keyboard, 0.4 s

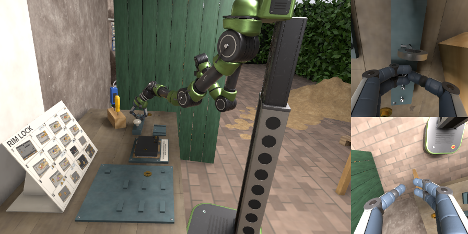R 198 434 1656, 0 100 0, -19 0 -98, 16, tips 0 -17 146, 12 16 147, -12 16 146. L -211 590 1411, -14 99 0, -99 -14 -3, 0, tips 0 6 129, 12 -5 131, -12 -5 130. Base. Camera 616, 2 37 93, 100 -6 0

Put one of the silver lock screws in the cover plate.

R> x1 L> d1 r1
